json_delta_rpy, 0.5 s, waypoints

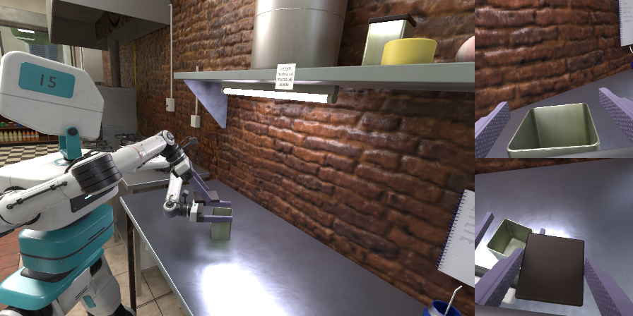R 494 154 1133, 57 22 -79, 37 -93 1, 87. L 566 289 1000, 98 21 0, 21 -98 0, 128. Camera 714 -694 1522, -13 96 -26, 99 15 7

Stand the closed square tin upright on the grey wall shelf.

{"right": {"position": {"x": 0.0, "y": 0.0, "z": -0.3}, "grip": 0.60}, "left": {"position": {"x": -8.0, "y": -4.6, "z": -51.2}, "rotation": {"roll": 0.0, "pitch": -0.1, "yaw": -5.4}}}
